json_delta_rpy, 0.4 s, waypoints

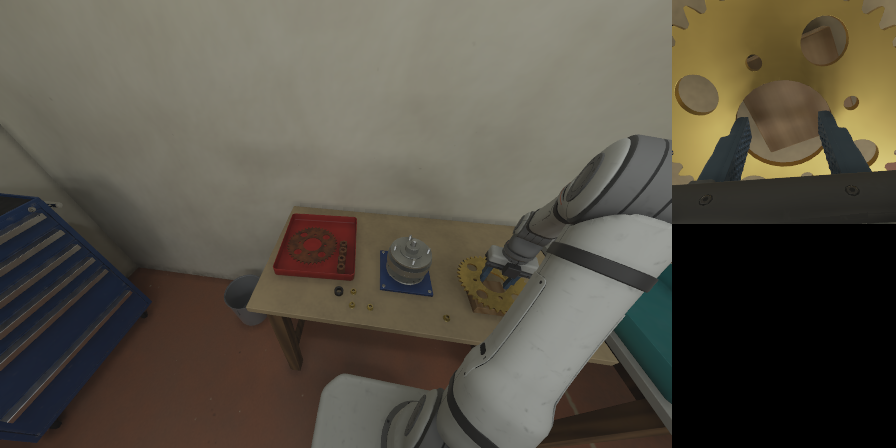R 487 -252 103, 0 0 -100, -27 -96 0, 55. Base. Head 10 42. Camera 7 163 703, 73 13 -67, 18 -98 0

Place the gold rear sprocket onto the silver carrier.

{"arm": {"position": {"x": 19.0, "y": 64.3, "z": 70.0}, "rotation": {"roll": -0.2, "pitch": -0.3, "yaw": 0.0}, "grip": 0.63}, "base": {"forward": -0.1, "left": 0.0, "turn_left": 0.0}, "head": {"pan": -0.1, "tilt": -0.1}}
